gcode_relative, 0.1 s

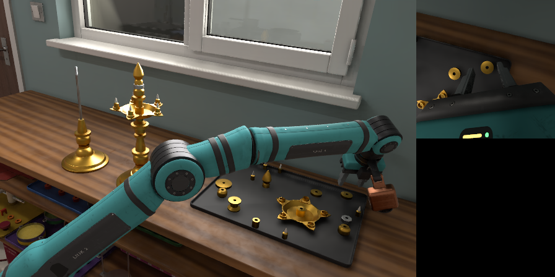R 511 -928 63, 40 4 -91, 9 -100 0, 50. Base. Camera -474 -572 622, 90 9 -42, 13 -99 6

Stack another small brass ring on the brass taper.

G91 G1 X-0.1 Y0.5 Z-0.4
